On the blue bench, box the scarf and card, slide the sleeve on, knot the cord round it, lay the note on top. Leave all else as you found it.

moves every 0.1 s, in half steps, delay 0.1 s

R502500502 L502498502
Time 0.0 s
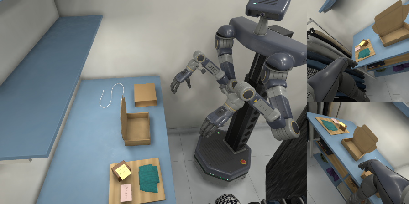C542 R540705511500600500408500461096t515488623i521606624m504606625r487607622l472604602e619704514 L564685408500600500592500539096t515512623i521394624m504394625r487393622l472396602e648682403

R500498502
R498496502500500502500
R493492503497500504500
R490486503495500505500e484502502
R484482502495500505500e478504501
R479478503495500507500e474502500
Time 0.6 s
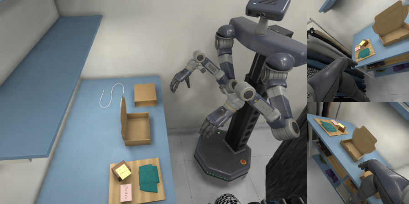C542 R538704511498600499408497461096t515488623i521606624m504606625r487607622l472604602e617704514 L564685408500600501592500539096t515512623i521394624m504394625r487393622l472396602e648682403

R475472505494498511500e469502502
R471468506494498513500e465504505
R469464506492500513500e461504507 L501498504
R467460507492498515500e456504508
R464458509494498517500e452506511
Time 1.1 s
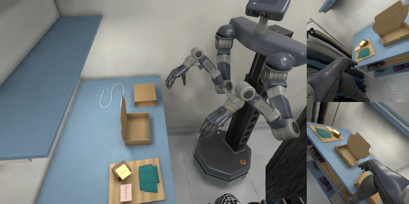C542 R530696511488599493409486461096t515488623i521606624m504606625r487607622l472604602e608705515 L564685408500600501592500539096t515512623i521394624m504394625r487393622l472396602e648682403

R462456511493498519500e449506515
R464452513495496520500e447506521
R466450515497496520500e444504524
R465452517497496520500e443506530
R467452520499494520500e442508536
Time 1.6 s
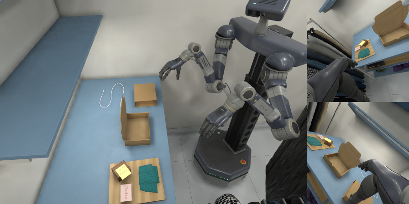C542 R519683513471595488414469459096t515488623i521606624m504606625r487607622l472604602e594706519 L564685408500600501592500539096t515512623i521394624m504394625r487393622l472396602e648682403

R469454520501492520500e441506542
R473458522503492521500e443508546
R475464523505492519500e446508553
R479468523508492517500e449506559
R480476525510492516500e453506564
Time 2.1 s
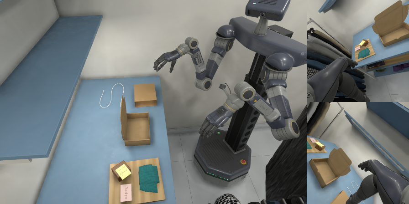C542 R510671518454588488425455452096t515488623i521606624m504606625r487607622l472604602e578708531 L564685408500600501592500539096t515512623i521394624m504394625r487393622l472396602e648682403

R484486526512490514500e458506569
R486494528513490510500e463506574
R488502531513492506500e469504578
R491510535514492504500e477506579
R492518541512494500500e486506581
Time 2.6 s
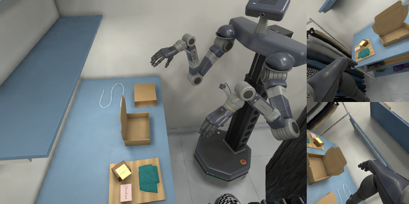C542 R504667525446584495434454441096t515488623i521606624m504606625r487607622l472604602e566709551 L564685408500600501592500539096t515512623i521394624m504394625r487393622l472396602e648682403

R495524548508496497500e494506582
R499528552507498495500e503508581
R502530555505500493500e509508578
R504532557503500492500e518508575
R508534558501502490500e524508570
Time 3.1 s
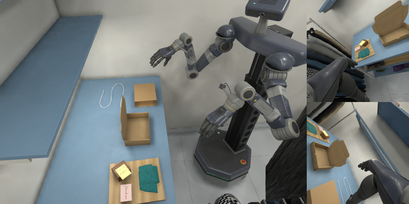C542 R503674538448586501435461435096t515488623i521606624m504606625r487607622l472604602e566711574 L564685409500600501592500539096t515512623i521394624m504394625r487393622l472396602e648682403

R512536556499504490500e529508565
R517534553499502490500e532508561
R519534551498502488500e535506555
R522532547496504487500e537506550
R524532544494504487500e540506544
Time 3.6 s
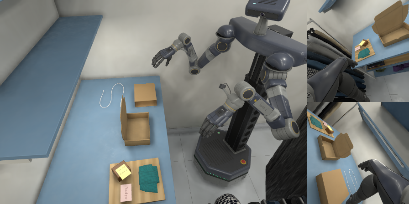C542 R507685553457590501430468436096t515488623i521606624m504606625r487607622l472604602e574714592 L564685409500600501592500539096t515512623i521394624m504394625r487393622l472396602e648682403

R525530540494504487500e541506538
R525526536493504489500e540504532
R526524532492504489500e538504528
R526522528492504489500e537504525
R525518524491504491500e533504521
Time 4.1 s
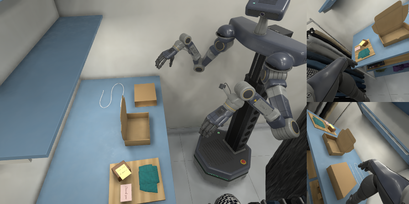C542 R514693563468595497424472441096t515488623i521606624m504606625r487607622l472604602e586715602 L564685409500600501592500539096t515512623i521394624m504394625r487393622l472396602e648682403

R523516519491504493500e532504517
R522516517493502493500e529502512
R520512515493502493500e525502510
R518510513493502493500e521500509
R517508510495502495500e519500507
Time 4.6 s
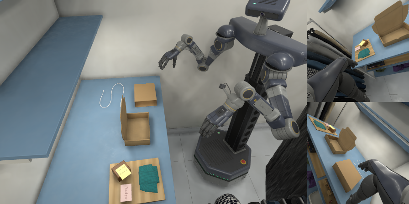C542 R520698568475596490421473445096t515488623i521606624m504606625r487607622l472604602e595717606 L564685409500600501592500539096t515512623i521394624m504394625r487393622l472396602e648682403

R513506508495502495500e516500504
R509504505e510500503
R507502505498502498500e508500503
R506500503e504500503
Re500500502
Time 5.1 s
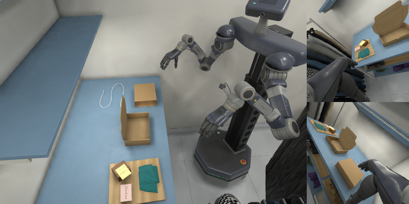C542 R523700570478597486419474448096t515488623i521606624m504606625r487607622l472604602e600717607 L564685409500600501592500539096t515512623i521394624m504394625r487393622l472396602e648682403

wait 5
R504498503
hold
hold
hold
B502501499
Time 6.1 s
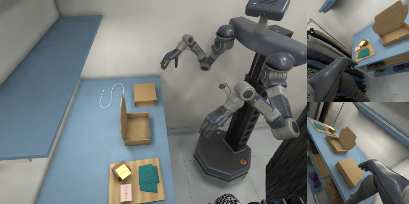C542 R524699570478597486419474448096t515488623i521606624m504606625r487607622l472604602e600717607 L564685409500600501592500539096t515512623i521394624m504394625r487393622l472396602e648682403

B509503497
B518506495
B527510492
B536513489
B543515486
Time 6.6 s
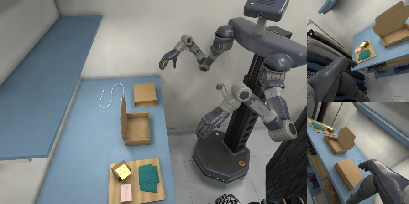C542 R519699568478597487418474449096t515488623i521606624m504606625r487607622l472604602e595717603 L557685406500600500593500537096t515512623i521394624m504394625r487393622l472396602e640682398

B548517485
B552518484
B555519483
B555519482
B554518482
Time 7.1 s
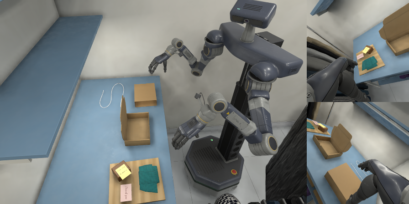C542 R499699556477597488415474454096t515488623i521606624m504606625r487607622l472604602e578717587 L528685392500600501595500532096t515512623i521394624m504394625r487393622l472396602e610682380

B552518483
B549517485
B543515487
B536512489
B528510491
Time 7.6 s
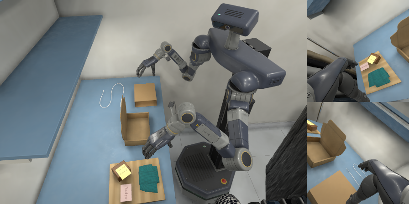C542 R479700545477597490412475460096t515488623i521606624m504606625r487607622l472604602e560717572 L497685380500600501597499526096t515512623i521394624m504394625r487393622l472396602e579682364

B519507494
B510504497
hold
hold
hold
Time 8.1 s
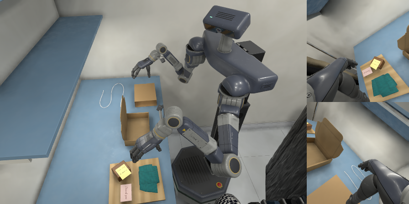C542 R472699542477597490411475461096t515488623i521606624m504606625r487607622l472604602e553717567 L487685377500600501597500524096t515512623i521394624m504394625r487393622l472396602e569682358

hold
hold
hold
hold
hold
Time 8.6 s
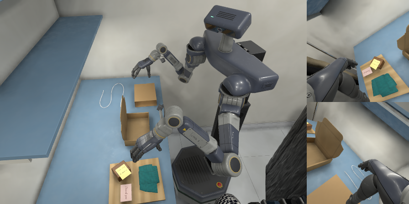C542 R472700543477597490411475461096t515488623i521606624m504606625r487607622l472604602e553717567 L487685377500600501597500524096t515512623i521394624m504394625r487393622l472396602e569682359

hold
hold
Lt500501500i500498500
Lt500507497i500492496m500495498r500498499
Lt498514492i500486492m500487492r500491495l500495497
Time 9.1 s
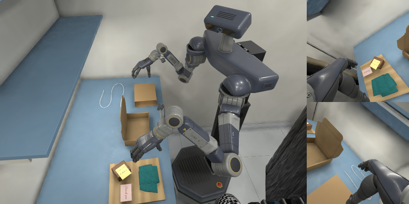C542 R472699543477597490411475461096t515488623i521606624m504606625r487607622l472604602e553717567 L487685377500600501597500524096t515512623i521394624m504394625r487393622l472396602e569682359

Lt500520488i500480487m500484489r500488492l499491494
Lt500518487i500481485m500485488r500480486l498484486
Lt500511490i500488490l498484484
Lt500505494i500494493m500491493
Lr500496496
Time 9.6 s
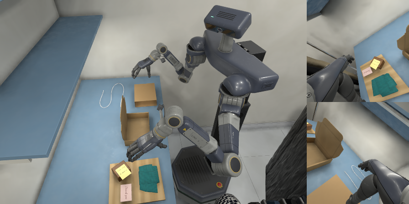C542 R472699543477597490411475461096t515488623i521606624m504606625r487607622l472604602e553717567 L487685377500600501597500524096t514536608i521372609m504374611r487372607l471381590e569682359

Ll499495495
L502510502t500494506i500511509m500510508r500510508l501505506
L501528504500502500500t500488510m500512510r500512510
L501550504t500488509i500512509m500512509r500512509l502510510
L501570506500504500500t500490506i500506504m500505504r500506504
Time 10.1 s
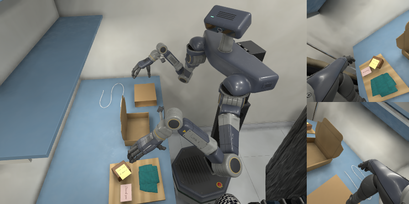C542 R472699543477597490411475461096t515488623i521606624m504606625r487607622l472604602e553717567 L487690377500600500597499523096t515529614i521380615m504379616r487379613l472384593e569684359

L501584506500506500500t500496503i500501501m500501500r500503502
L499588506t500495502i500507503m500503501e533552527
L501588508498504502500t500504497i500502501e535548527
L501586508498506502500t500502498m500502502e532548533
L501586508t500499501i500498499m500499500e527546536
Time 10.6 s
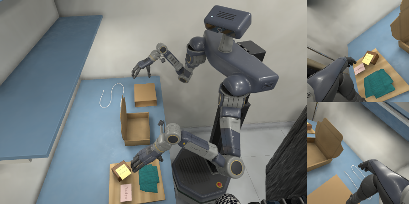C542 R472700543477597490411475461096t515488623i521606624m504606625r487607622l472604602e553717567 L486714379500600500598500519096t515522617i521387619m504385619r487384616l472387596e578699366

L499586508500504500500t501486505i500506502m500503500e527542536
L501576506500504500500t500501500i500499500m500500501e522534531
L501558506500504500500t500499500m500500501e517524525
L501536504t500492502i500502501m500502501e510514516
Lt500502499i500499500m500499500
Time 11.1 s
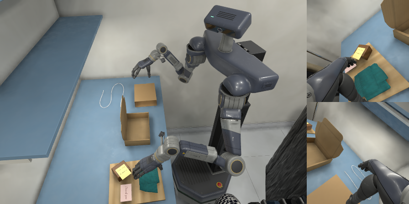C542 R472699543477597490411475461096t515488623i521606624m504606625r487607622l472604602e553717567 L486734381500600500599500515096t515519619i521386619m504385620r487384616l472387596e584709375

L502502500m500499500
hold
hold
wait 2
L504496501
hold
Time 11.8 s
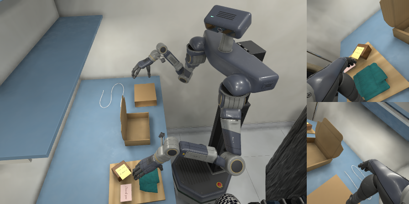C542 R472699543477597490411475461096t515488623i521606624m504606625r487607622l472604602e553717567 L486735381500600500599500515096t515521618i521385619m504384620r487384616l472387596e585710376

hold
hold
L500530500500500502500
L498560500
L500564500
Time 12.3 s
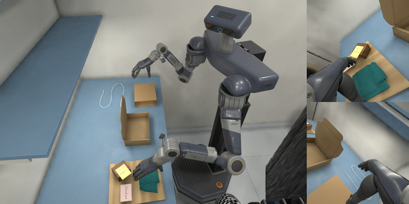C542 R472699543477597490411475461096t515488623i521606624m504606625r487607622l472604602e553717567 L486739381500600500599500515096t515521618i521385619m504384620r487384616l472387596e586711377

L500552502
L502528500
L502508500
hold
L502498500500502500500
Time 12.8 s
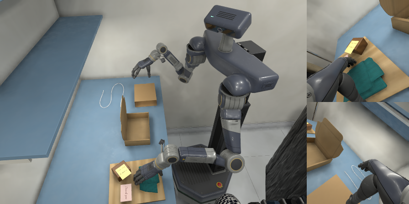C542 R472699543477597490411475461096t515488623i521606624m504606625r487607622l472604602e553717567 L485748381500600500599500515096t515521618i521385619m504384620r487384616l472387596e588715383

hold
hold
Lt500496503i500506503m500505503r500505503l500504503
Lt500489506i500513506m500513505r500513505l500510507
Li500513506m500513505
Lt500488504i500511503m500512502r500511503l500511507
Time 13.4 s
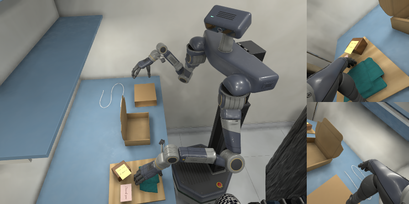C542 R472699543477597490411475461096t515488623i521606624m504606625r487607622l472604602e553717567 L485748381500600500599500514096t515518620i521391622m504389623r487389619l472391599e588715382

Lt500493501i500498499m500501500r500506501l500506503
Lt500491502i500500499m500502500r500503500l500502501
Lt500482504i500504501m500504501
Lt499476505i500510503m500508501r500504501
Lt499477504r500505501
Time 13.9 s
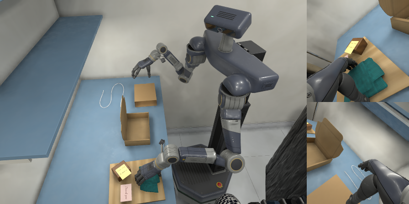C542 R472699543477597490411475461096t515488623i521606624m504606625r487607622l472604602e553717567 L486748381500600500599500514096t516512623i521395623m504395625r487397621l472400605e588715382

Lt499478504
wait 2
Lr501505501
hold
L502502500
hold
L502504500
L504504501
L506504501
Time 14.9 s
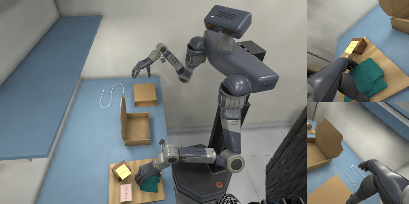C542 R472699543477597490411474461096t515488623i521606624m504606625r487607622l472604602e553717567 L486748381500600500599500514096t515512623i521396624m504396625r488397621l472400604e588715382

L508504501
L510504501t498479503m501508501
L510502501t498477504i500512504m501513501r500506501l500501501e508500499
L512500502t499489501i500513503m501512500r500506501l500505502
L510500499t500492500i500512502m500511500r500502500
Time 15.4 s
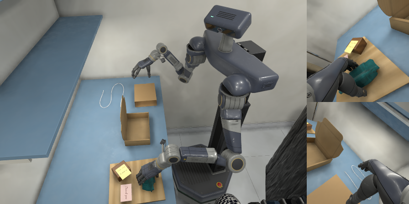C542 R472700543477597490411475461096t515488623i521606624m504606625r487607622l472604602e553717567 L487748381499600500599501514073t514492627i521403627m504404626r488402622l472400605e589715383

L508500501r500502500
Lt500493499i500505500m499501500r500501500l500501500
Lt501493499i500504499m500501500r500502500l499500500
Lt501492499
Lt501492499i499504499m500503500r500502500l499500500
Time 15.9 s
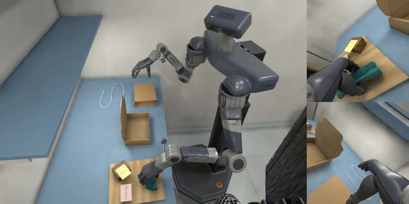C542 R472699543477597490411475461096t515488623i521606624m504606625r487607622l472604602e553717567 L488748382500600500599500514057t514486626i521415628m504412626r488406622l473410609e590715383

Lt501492498i499505499m500504499l500501500
Lt501491498i500507499m500506499r500502500l500503500
Lt501485496i500515497m500512499l500508500
Li500515497m500512499r500502500l499508499
Lt501484496i500515497m500512499l499508498
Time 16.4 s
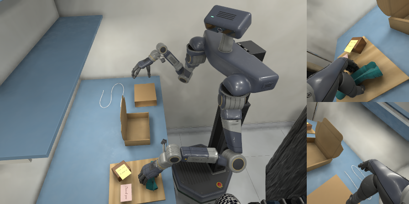C542 R472699543477597490411475461096t515488623i521606624m504606625r487607622l472604602e553717567 L488748381499600500599501514046t515480624i521419626m504418625r488408622l473418611e590715383

Lt501484496i500514498m500511499r500502500l500506499
Lt501485496i500514498r500502500l500504500
Lt501486497i500514498m500509499l500503500
Lt501487497i500513498m500508499r500502500l500504500
Lt501486497m500508499r500502500l500501500
